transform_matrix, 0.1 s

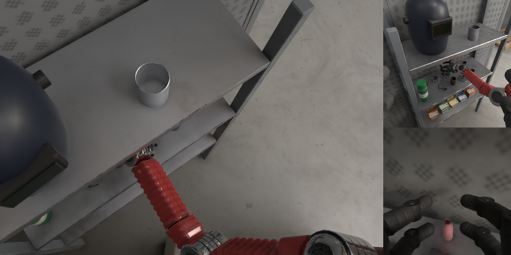R 619 -551 91, 80 -44 -40, -48 -88 0, 31, tips 19 -24 147, 18 23 147, -18 23 147, -18 -23 146. L 448 112 657, 19 -91 -37, -98 -21 0, 126, tips 18 74 147, 18 -74 147, -18 -74 147, -18 74 147. Camera 345 -240 1197, -5 -29 -96, -98 -16 10
right matrix: 0.356 -0.484 0.800 0.619 -0.193 -0.875 -0.443 -0.551 0.914 0.003 -0.405 0.091; gripper: 0.031; thumb: 0.019 -0.024 0.147; index: 0.018 0.023 0.147; middle: -0.018 0.023 0.147; ring: -0.018 -0.023 0.146
left matrix: 0.076 -0.979 0.191 0.448 -0.366 -0.205 -0.908 0.112 0.927 0.000 -0.374 0.657; gripper: 0.126; thumb: 0.018 0.074 0.147; index: 0.018 -0.074 0.147; middle: -0.018 -0.074 0.147; ring: -0.018 0.074 0.147

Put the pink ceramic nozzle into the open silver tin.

right matrix: 0.356 -0.484 0.799 0.624 -0.195 -0.875 -0.443 -0.555 0.914 0.002 -0.406 0.082; ring: -0.018 -0.023 0.147
left matrix: 0.076 -0.979 0.191 0.449 -0.366 -0.205 -0.908 0.112 0.927 -0.001 -0.374 0.657
